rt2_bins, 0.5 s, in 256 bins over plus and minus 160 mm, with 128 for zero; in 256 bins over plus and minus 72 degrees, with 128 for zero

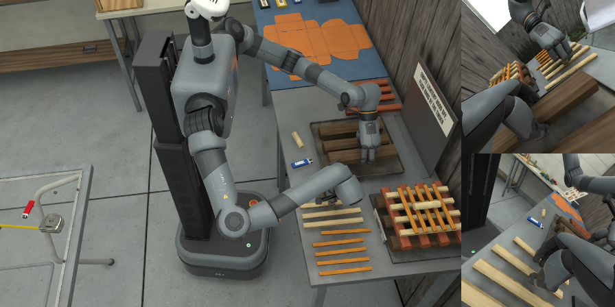R 471 -218 865, 0 0 -100, -21 98 0, 22, tips 17 27 124, 25 66 124, 6 66 125, -13 40 67. L 585 -40 897, 0 0 -100, -22 98 0, 41, tips 17 -18 124, 26 -75 125, 6 -75 124, -14 -43 57. Base. Camera 349 -1026 2100, -15 61 -77, 99 14 -9

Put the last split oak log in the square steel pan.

0 128 128 128 128 128 128 196 128 128 128 128 128 128 128 128 128 128 128 128 128 128 108 128 128 128 186 127 131 129 128 126 129 128 126 129 128 128 128 128 128 128
